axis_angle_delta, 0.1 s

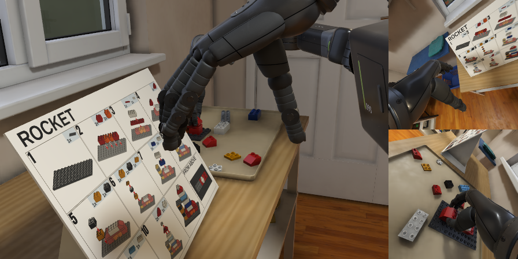R 517 -333 55, 1 2 -100, 26 97 2, 25, tips 15 27 124, 24 68 125, 7 67 125, -10 43 56, -22 42 51. L 399 422 279, 0 0 -100, -100 0 0, 96, tips 15 12 123, 21 -106 124, 4 -106 125, -13 -107 122, -28 -104 102. Base. Camera 401 788 406, 10 -94 -32, -99 -10 -3

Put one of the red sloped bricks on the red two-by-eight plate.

right position: -0.2 0.2 -0.1; rotation: -0.28 -0.93 0.22 0.1; gripper: 1.1; thumb: 0.2 3.1 -1.2; index: -0.2 -1.6 -0.5; middle: -0.2 -1.7 -0.6; ring: 0.0 -0.1 0.0; little: 0.1 -0.1 0.0
